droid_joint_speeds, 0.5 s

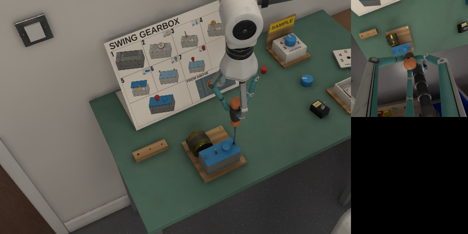R joints 103 25 -99 96 -79 86 26, 470 1 245, -1 -2 -100, -73 -69 2, 25, tips 0 -21 198, 18 11 199, -11 7 197. Torso joints 449. Base. Camera -60 374 1055, 57 -22 -79, -44 -89 -7

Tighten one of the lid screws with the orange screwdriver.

[0.10, -0.01, -0.15, -0.04, 0.11, -0.13, 2.06, 0.94, 0.000, 0.000, 0.000, 0.000, -0.002, -0.002, 0.002, 0.000, 0.000, 0.000, 0.000, 0.000, 0.000]
